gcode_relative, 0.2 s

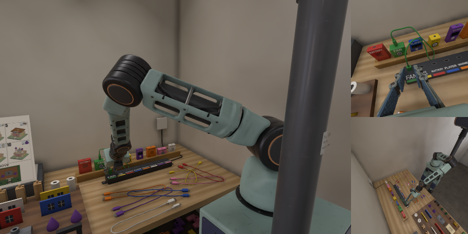R 696 173 67, 71 -6 -71, -7 -100 1, 28. Camera -192 448 518, 78 -58 -22, -59 -80 0

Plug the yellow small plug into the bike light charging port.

G91 G1 X-21.8 Y-8.1 Z23.2 A4.0 B3.4 C-5.0 S28.1
